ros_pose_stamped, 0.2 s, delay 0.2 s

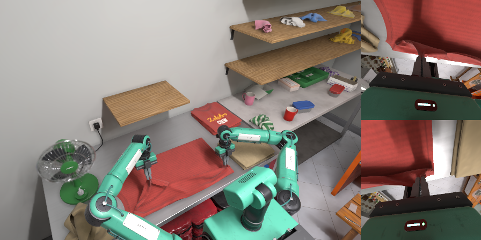R 468 -225 931, -24 -1 -97, 0 -100 1, 3. L 530 244 1010, -31 1 -95, -1 -100 -1, 3. Base. Camera -213 467 1974, 69 -38 -61, -48 -88 1
right_pose: {position: {x: 0.4678, y: -0.2246, z: 0.9307}, orientation: {x: 0.993, y: -0.002, z: -0.121, w: 0.003}}
right_gripper: {position: 0.0031}
left_pose: {position: {x: 0.5296, y: 0.2436, z: 1.0100}, orientation: {x: -0.988, y: 0.002, z: 0.155, w: 0.005}}
left_gripper: {position: 0.0029}
base: {forward: 0.0000, left: 0.0000, turn_left: 0.000}

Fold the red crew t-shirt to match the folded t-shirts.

right_pose: {position: {x: 0.4818, y: -0.2238, z: 0.9208}, orientation: {x: 0.989, y: -0.002, z: -0.147, w: 0.003}}
right_gripper: {position: 0.0013}
left_pose: {position: {x: 0.5618, y: 0.2447, z: 0.9833}, orientation: {x: -0.986, y: 0.002, z: 0.168, w: 0.002}}
left_gripper: {position: 0.0019}
base: {forward: 0.0002, left: 0.0000, turn_left: 0.000}
